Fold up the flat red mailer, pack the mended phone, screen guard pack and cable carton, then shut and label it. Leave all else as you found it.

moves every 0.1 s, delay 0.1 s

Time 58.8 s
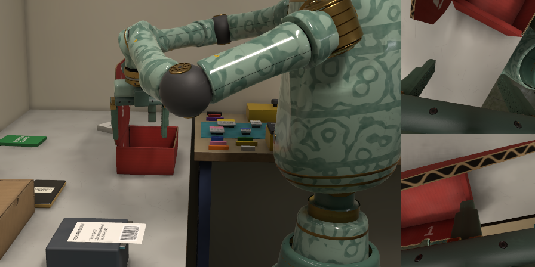C515 R471593646500600500500500600000e519533699 L470586567499599513599499515098e500545494

L500500497500505500500
hold
L501499500500500500500
hold
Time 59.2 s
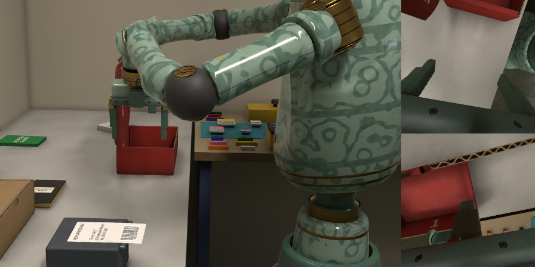C515 R471589645500600500500500600000e519530699 L471585564500599514600500501098e501546492

L501500500
hold
R501499500
R502499499 L501500501
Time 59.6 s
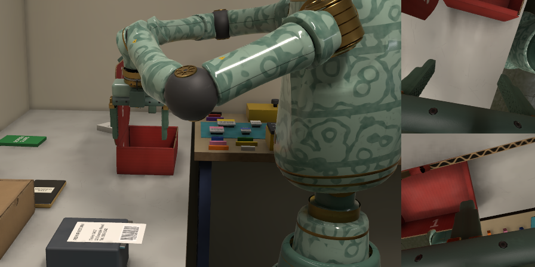C515 R471589645500600500500500600000e519530699 L471585564500599514600500501098e501546492

hold
hold
L500500500
hold
R502498508501501501537
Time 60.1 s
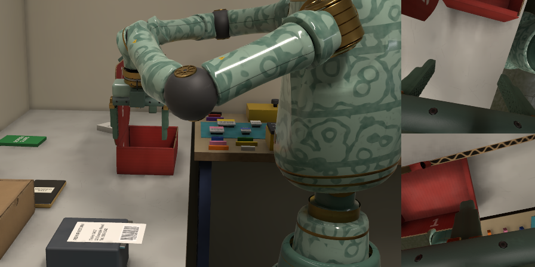C515 R471588645500600500500500600000e519530699 L471585564500599514600500501098e501546492

R504497522501502504500
R506496532501503506540
R508495535501504506538
R505495535501505506540
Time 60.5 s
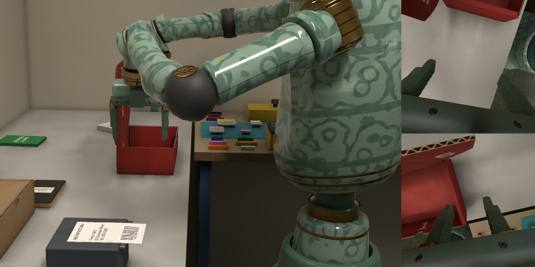C515 R473587655493600501503499600061e525529705 L471585564500599514600500501098e501546492

R500496534501504506535
R490497533501504507500
R476498533501505508500
R466499532501506508500
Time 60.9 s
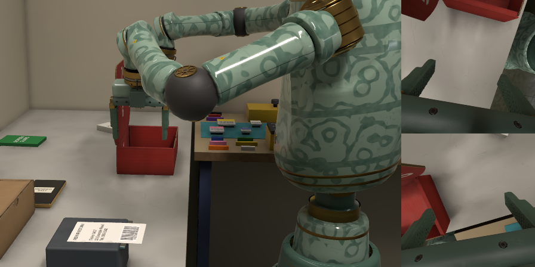C515 R470586670483599503510499599109e535528713 L471585564500599514600500501098e501546492

R461499531502506509500
R458498531502506509500
R458498531502506510500
R458499531502506510500
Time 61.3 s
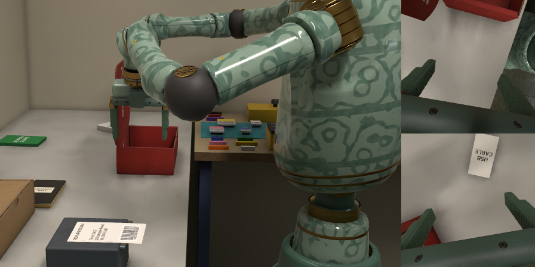C515 R452585684472596507519499598109e534530712 L471585564500599514600500501098e501546492

R458499531501506510500e486502490
R467498524501504508500
R484498511501502504500
hold
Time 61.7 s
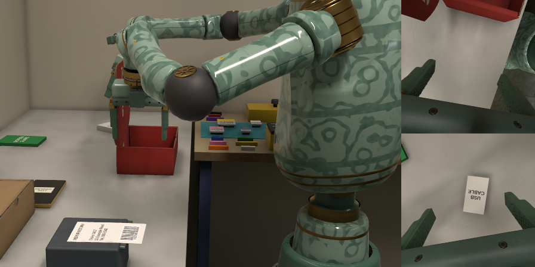C515 R437585695462592510526500596109e528531708 L471585564500599514600500501098e501546492

hold
hold
hold
hold
B502500502
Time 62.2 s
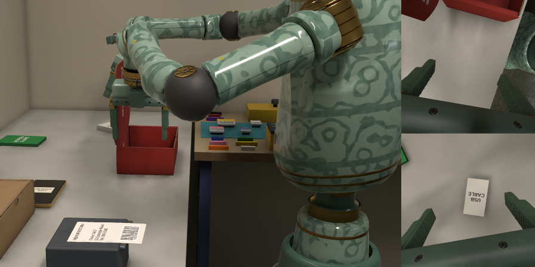C515 R437585695461591511527500596109e528531708 L471585564500599514600500501098e501546492

B506500507
B510500511
B513500515
B516499519
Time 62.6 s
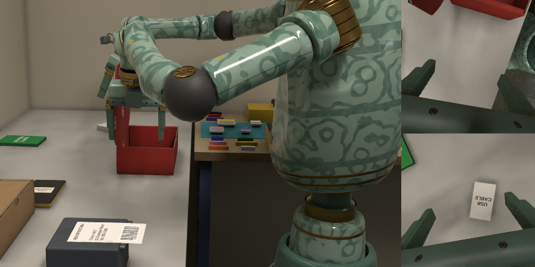C515 R431585691461591510524500597109e523531707 L468585562499599514600500503098e501546491

B519499522
B521500524
B523500526
B523500527
